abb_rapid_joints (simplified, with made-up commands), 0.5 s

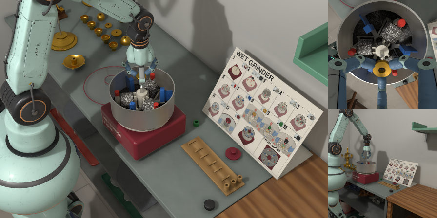R joints 3 10 121 0 45 58, 389 -21 281, 0 0 -100, 49 -87 0, 30, tips 0 -24 132, 20 11 132, -20 11 131. Torso joints 312. Base. Camera -258 -1009 1365, 41 55 -73, 80 -60 0
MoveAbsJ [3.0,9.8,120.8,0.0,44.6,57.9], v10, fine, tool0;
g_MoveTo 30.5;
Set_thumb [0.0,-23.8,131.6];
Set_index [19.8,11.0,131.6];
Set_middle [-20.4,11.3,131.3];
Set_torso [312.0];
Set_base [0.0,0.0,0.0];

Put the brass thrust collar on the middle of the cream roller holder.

MoveAbsJ [3.1,11.5,121.4,0.5,42.3,57.5], v30, fine, tool0;
g_MoveTo 15.5;
Set_thumb [0.0,-19.4,129.6];
Set_index [13.5,7.4,128.5];
Set_middle [-14.6,7.8,128.5];
